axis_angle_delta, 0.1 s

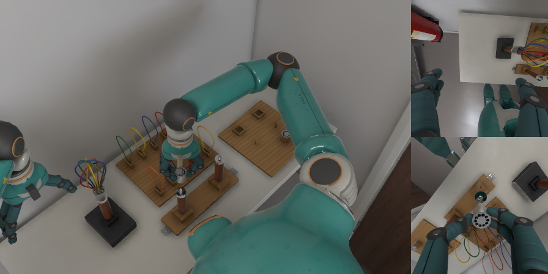R 366 -121 193, 1 1 -100, 69 73 2, 21, tips 0 -18 145, 12 20 146, -12 20 146. L 430 209 352, 2 1 -100, 0 -100 -1, 126, tips 0 75 145, 12 -74 147, -12 -74 147. Base. Camera -105 275 1155, 42 -43 -80, -72 -70 0

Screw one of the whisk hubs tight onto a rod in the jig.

right position: -0.2 0.4 0.0; gripper: 0.6; thumb: 0.0 1.5 -0.6; index: 0.0 -1.1 -0.4; middle: 0.0 -1.2 -0.4
left position: 0.0 0.0 0.0
base: 0.0 0.0 0.0
